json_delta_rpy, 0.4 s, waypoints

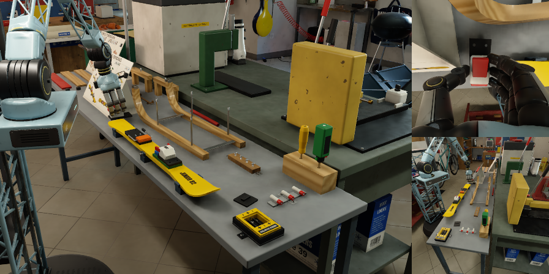R 288 563 77, 17 6 -98, 31 -95 0, 38, tips 0 -33 175, 30 22 178, 0 29 178, -30 29 178. Base. Camera 432 -1310 722, 14 91 -40, 99 -16 0

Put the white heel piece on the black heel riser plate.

{"arm": {"position": {"x": 3.7, "y": -11.0, "z": 39.1}, "rotation": {"roll": -0.1, "pitch": 0.0, "yaw": 6.5}, "grip": 0.15, "thumb": {"thumb_x": 0.0, "thumb_y": 22.3, "thumb_z": -7.0}, "index": {"index_x": 0.0, "index_y": -14.1, "index_z": -5.3}, "middle": {"middle_x": 0.0, "middle_y": -11.8, "middle_z": -3.4}, "ring": {"ring_x": 0.0, "ring_y": -12.2, "ring_z": -3.4}}}
